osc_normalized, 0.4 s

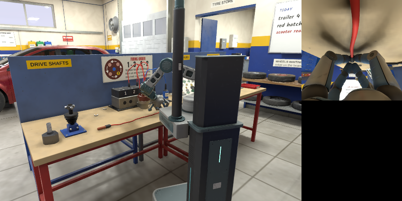R 486 28 33, 29 -68 -68, 84 -16 52, 10, tips 0 -18 155, 21 0 156, 0 10 151, -8 0 151. Base. Camera -920 536 500, 93 -25 -26, -27 -96 -1

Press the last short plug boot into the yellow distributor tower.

[-0.002, -0.002, 0.227, 0.000, 0.000, 0.000, 1.00, 0.000, 0.000, 0.000, -0.008, 0.000, -0.009, 0.000, -0.006, -0.007, 0.008, 0.000, -0.002, 0.000, 0.000, 0.000]
